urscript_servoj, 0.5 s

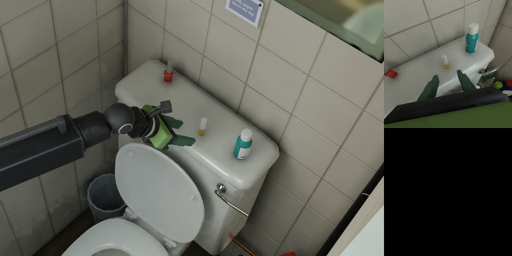R joints -72 233 0 -42 1, 344 897 944, 24 71 -67, 95 -32 0, 54. Torso joints 615. Camera 781 235 2000, -32 52 -79, 76 64 11
servoj([-1.2557, 0.233, -0.0083, -0.7280, 0.0094])
rq_move(130)
set_torso([0.615])

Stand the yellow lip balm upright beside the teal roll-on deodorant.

servoj([-1.2550, 0.288, -0.0058, -0.7701, 0.0079])
set_torso([0.613])
